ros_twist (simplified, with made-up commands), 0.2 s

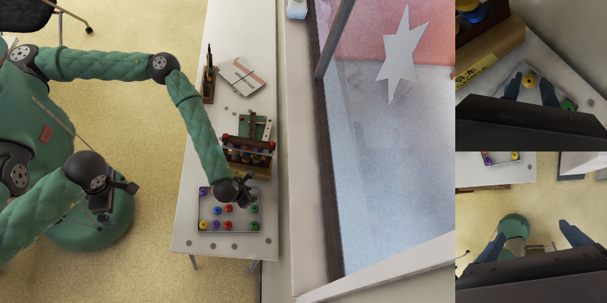R 470 -403 385, 0 0 -100, 0 -100 0, 110. L 900 -280 54, 52 21 -82, 37 -93 0, 37. Base. Camera 731 -736 1221, 7 49 -87, 99 -10 3

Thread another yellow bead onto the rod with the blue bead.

right_twist: {linear: {x: 0.000, y: 0.000, z: 0.000}, angular: {x: 0.00, y: 0.00, z: 0.00}}
right_gripper: {position: 0.110}
left_twist: {linear: {x: 0.003, y: -0.004, z: -0.033}, angular: {x: 0.00, y: 0.00, z: 0.00}}
left_gripper: {position: 0.037}
cmd_vel: {linear: {x: 0.000, y: 0.000}, angular: {z: 0.00}}
